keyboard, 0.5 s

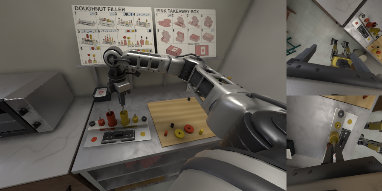R -102 295 353, 0 100 1, 60 0 -80, 9. L -335 21 21, 0 100 0, 79 0 61, 110. Base. Head -38 36. Camera 489, 0 59 81, 100 0 0

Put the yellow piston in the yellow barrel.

R> f47 x9
